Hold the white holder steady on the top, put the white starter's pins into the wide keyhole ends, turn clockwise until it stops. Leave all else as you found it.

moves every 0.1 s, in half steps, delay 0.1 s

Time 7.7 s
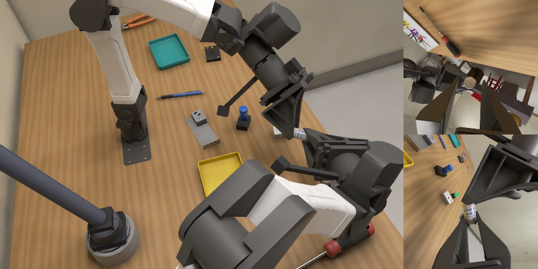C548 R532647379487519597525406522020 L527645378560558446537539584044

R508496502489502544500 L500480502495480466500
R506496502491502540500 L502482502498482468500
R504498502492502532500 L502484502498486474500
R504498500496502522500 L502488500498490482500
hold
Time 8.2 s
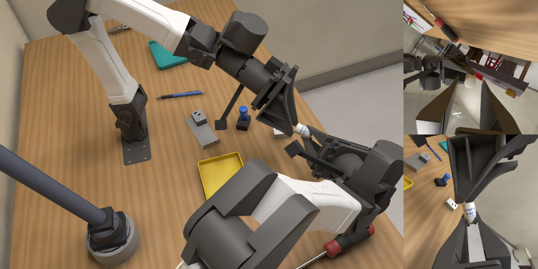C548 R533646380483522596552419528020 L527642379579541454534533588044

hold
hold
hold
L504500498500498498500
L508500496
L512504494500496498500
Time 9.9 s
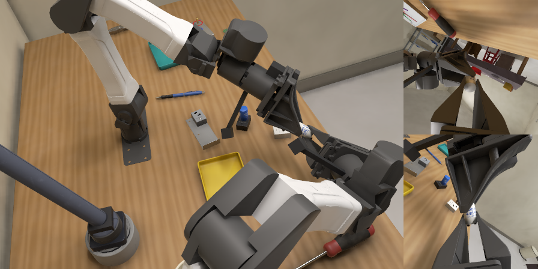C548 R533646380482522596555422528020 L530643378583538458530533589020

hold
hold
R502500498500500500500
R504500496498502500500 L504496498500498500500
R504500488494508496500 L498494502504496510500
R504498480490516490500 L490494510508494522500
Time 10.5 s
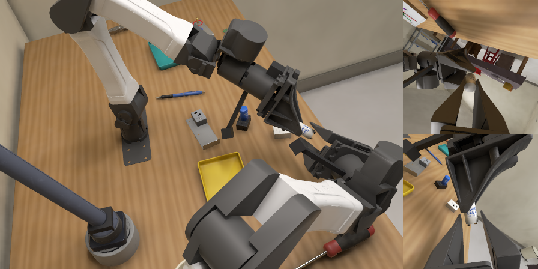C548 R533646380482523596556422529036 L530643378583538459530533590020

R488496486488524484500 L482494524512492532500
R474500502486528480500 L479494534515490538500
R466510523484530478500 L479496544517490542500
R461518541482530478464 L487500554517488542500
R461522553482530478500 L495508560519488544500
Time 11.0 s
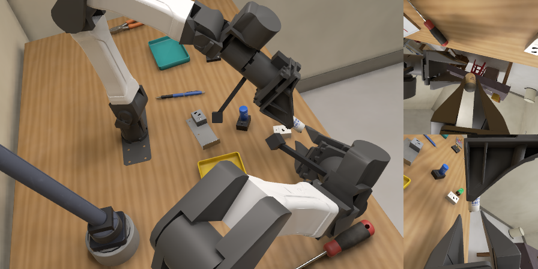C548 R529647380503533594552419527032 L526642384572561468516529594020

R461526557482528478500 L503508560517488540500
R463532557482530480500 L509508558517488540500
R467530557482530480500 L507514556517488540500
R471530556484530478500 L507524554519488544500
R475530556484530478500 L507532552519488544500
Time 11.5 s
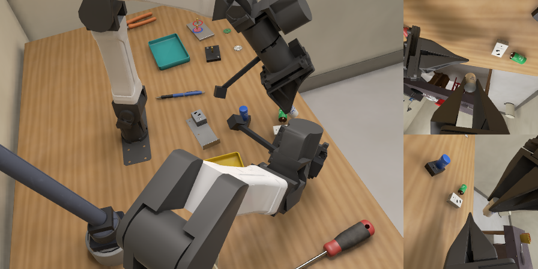C548 R522653392529544585545415528000 L527645396551584483500520598020

R481538558484530478500 L507538548519490544500
R487544558484530478500 L507540544517490544500
R493546550482530478500 L503540536517488546500
R499544538482530480500 L500538526517488544500
R502536526486526482500 L498534516517490540500
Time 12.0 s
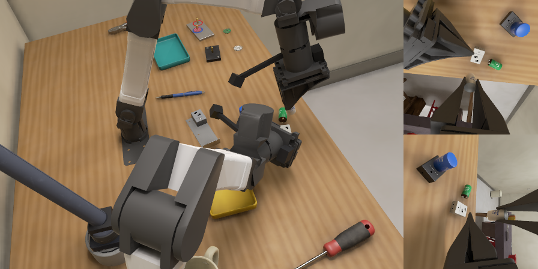C548 R519662403554547570537412530000 L528653405523597497489505599020

R504530516488520486500 L496526514512492532500
R502522510492514490500 L496516508508494522500
hold
R500506502 L500504502502498504500
hold
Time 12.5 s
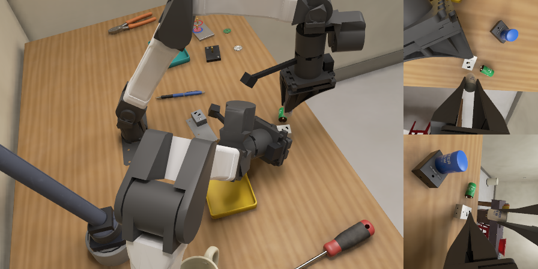C548 R520666406565546560534411532000 L527657406505600505484496599020

R498506502 L500504498
R506512504 L498510496500500502500
R510520506 L494520494498500502500
R512526506500502498500 L490532492498502504500
R512530502498502498500 L488538490496502504500
R508532496496502498500 L492532490
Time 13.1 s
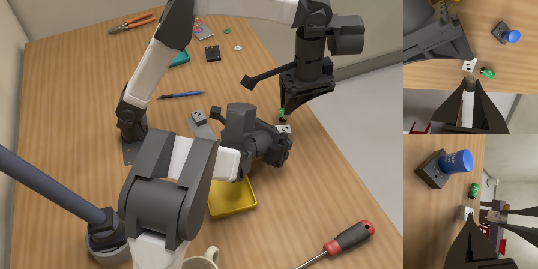C548 R521669406566547559534412532000 L527660406504600504485497599020

R502536490490500500500 L496526492496502500500
R496556478482500504500
R493580466472500508500 L500504496
R487602452464498511500
R479622442458498513500
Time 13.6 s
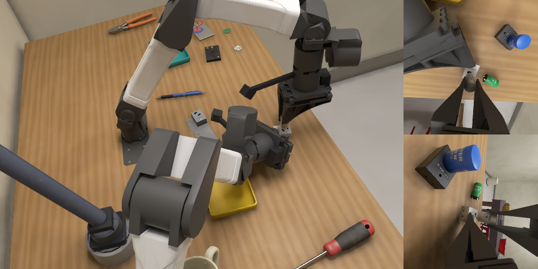C548 R521671407566546559533411533000 L526665405503600502485498599020

R479624440456498513500
R481624440
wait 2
L500500496
L500504496
L500506498
L500508498
L500508496500502500500
L498508496
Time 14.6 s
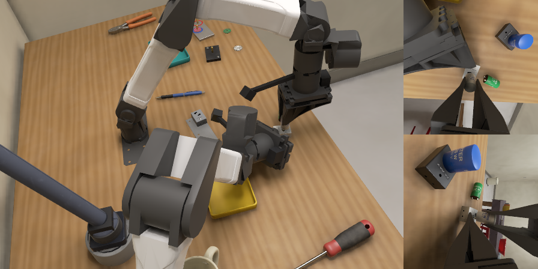C548 R521671407566547559533412533000 L526666405503600502485498599020

L498508498
L498510498
L498510498500500502500
L498512498
L496516498500500504500
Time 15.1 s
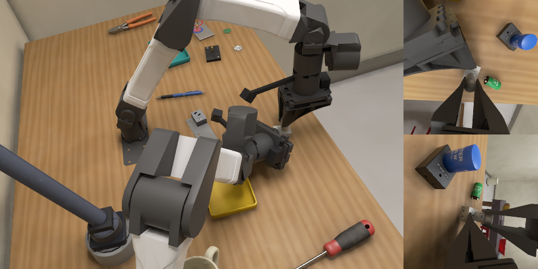C548 R521671407566547559533412533000 L526668405503600502485498599020

L496518500
L496518498
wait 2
L492542502502500510500
L488562504502502514500
L488566502502514514500
L488564498502528514500
L488564502502538514500
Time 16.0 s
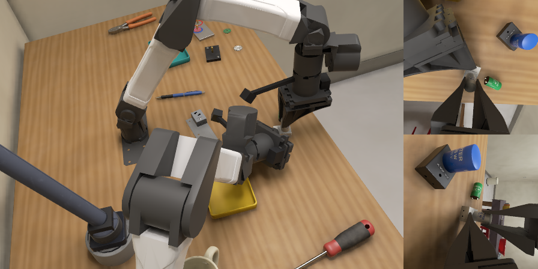C548 R521671407566547559533412533000 L526669405503600502488498599020

L488564500502544514500
L488564500502544514500
L488564500502544516500
L488564498500544516500
L486564496500546514500
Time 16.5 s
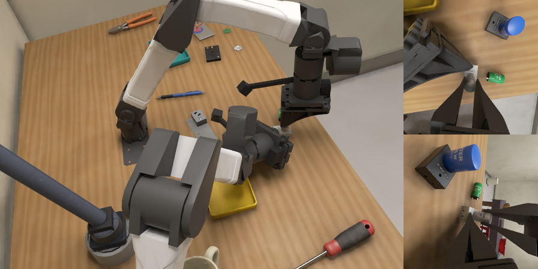C548 R521671407566547559533412533000 L526669405503600502517498599020

L486564496500546514500
L486564496500546514500
L484564494500546516500
L484564494498546516500
L482564494498540516500
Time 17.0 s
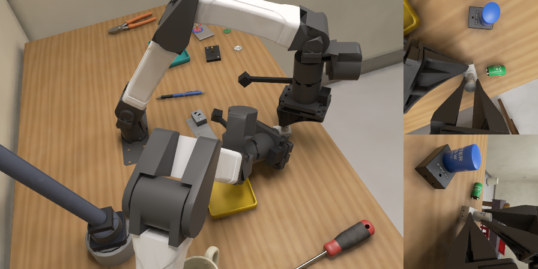C548 R521671407566547559533412533000 L526668405503600502547497588020

L482562494498534516500
L486548494500524512500
L492532498500514508500
L496512502502508502500
L500494502502506498500
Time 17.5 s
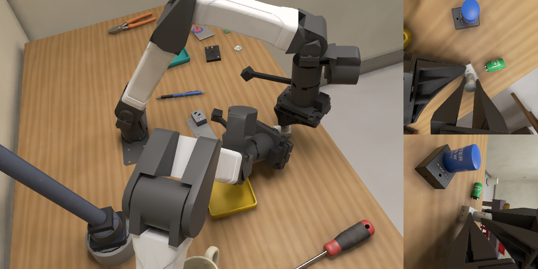C548 R521671407566547559533412533000 L526668405503600503563496577020

L502492502502504496500
L502492502
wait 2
R485594454466498511500 L500496500500502498500
R489568466476498506500 L500500502500500500516
R490564468478498506500
hold
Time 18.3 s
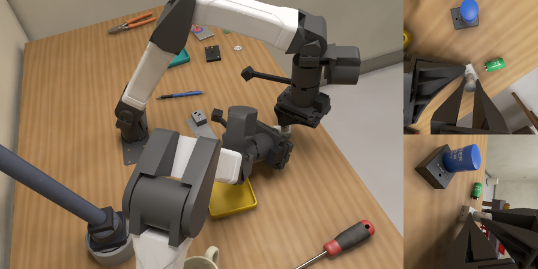C548 R521671407566546559533411532000 L526668406503600503564496577024

hold
R490560472 L500496500
R494536484486500504500 L500486500500500498500
R500508496496500502500 L498470504
R500494494 L496448510500500496500
R490482494496498500500 L492430516498500494519
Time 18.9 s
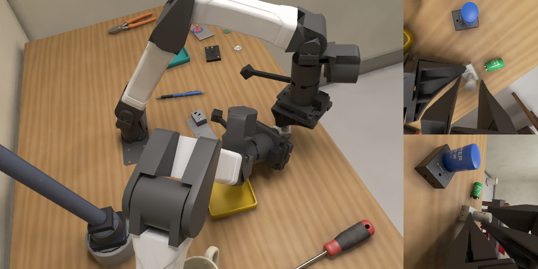C548 R521670407566545560533411531000 L525666406503600503564496577036

R482464484 L484422530498500492500
R472446478500500500530 L479422542
R460436473 L479432544500500494500
R454436471 L481448538
R456448469 L486466524
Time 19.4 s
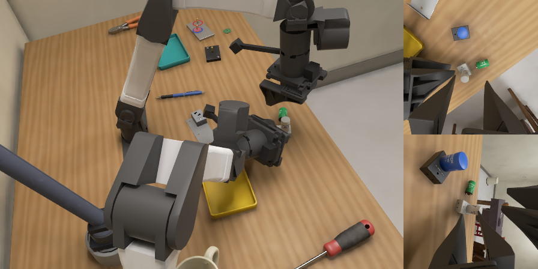C548 R516662403566546559533411533030 L522651413507600503563494577055

R464460471
R476478478
hold
hold
hold
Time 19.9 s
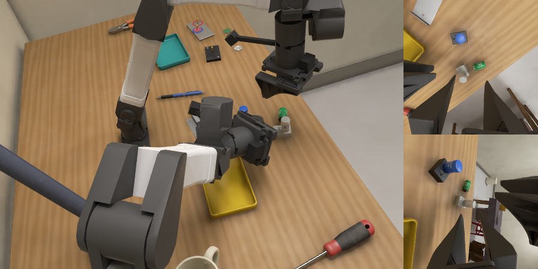C548 R510656399566547559533412533030 L520649415507600503564493577055

hold
hold
hold
hold
hold
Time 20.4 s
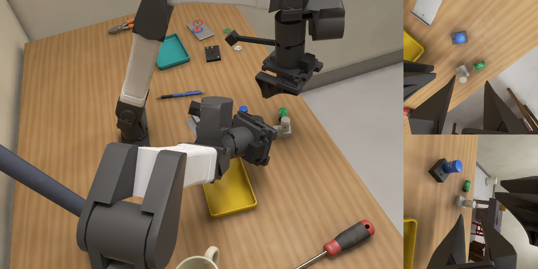C548 R510656399566547559533412533030 L520649415507600503564493577055

hold
hold
hold
hold
hold
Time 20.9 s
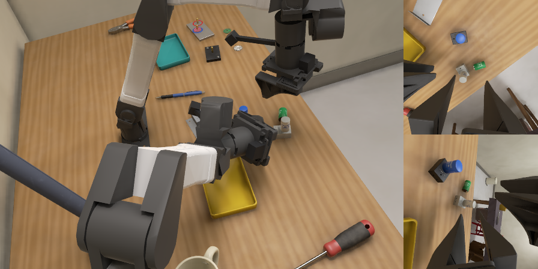C548 R510656399566547559533412533030 L520649415507600503564493577055

hold
hold
hold
hold
hold
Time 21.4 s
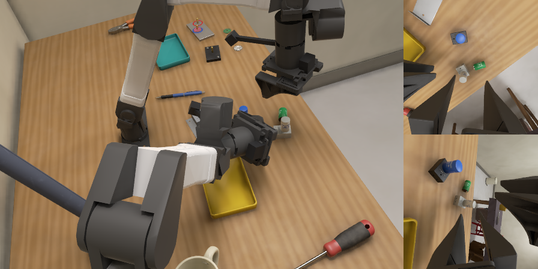C548 R510656399566547559533412533030 L520649415507600503564493577055

done
